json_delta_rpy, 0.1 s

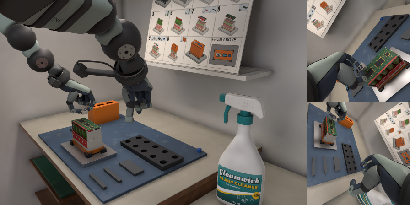R 476 -193 179, -1 0 -100, 76 65 0, 31, tips 12 9 91, 13 69 92, 6 36 62, -8 34 56. L 457 90 122, 1 0 -100, -100 -4 -1, 7, tips 15 -25 90, 15 -51 92, 6 -38 53, -8 -36 47. Base. Camera 192 -672 378, 55 79 -28, 81 -58 -2

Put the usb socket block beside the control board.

{"left": {"position": {"x": -2.4, "y": -1.3, "z": -4.3}, "rotation": {"roll": 0.0, "pitch": 0.0, "yaw": 0.3}, "grip": 0.00}}
